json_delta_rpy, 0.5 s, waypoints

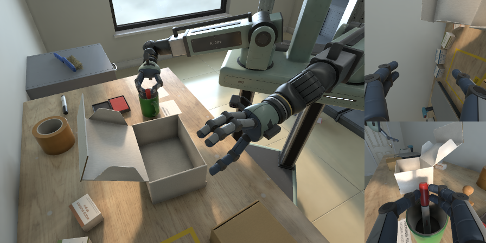R 322 -540 119, 91 33 -26, 34 -94 0, 14, tips 0 -17 145, 12 14 146, -12 15 146. L 691 -212 283, 75 -61 -25, -22 13 -97, 109, tips 0 64 146, 12 -62 147, -12 -62 147. Camera 977 -175 619, -71 -24 -67, -32 95 -1

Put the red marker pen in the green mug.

{"right": {"position": {"x": 0.1, "y": 0.1, "z": 0.1}, "rotation": {"roll": -0.2, "pitch": 0.4, "yaw": 0.0}, "grip": 0.21, "thumb": {"thumb_x": 0.0, "thumb_y": -8.4, "thumb_z": 0.5}, "index": {"index_x": 0.0, "index_y": 8.9, "index_z": 0.4}, "middle": {"middle_x": 0.0, "middle_y": 8.4, "middle_z": 0.4}}, "left": {"position": {"x": 0.5, "y": 0.4, "z": -0.2}, "grip": 0.86, "thumb": {"thumb_x": 0.0, "thumb_y": -0.3, "thumb_z": 0.2}, "index": {"index_x": 0.0, "index_y": -0.3, "index_z": -0.1}, "middle": {"middle_x": 0.0, "middle_y": -0.3, "middle_z": -0.1}}}
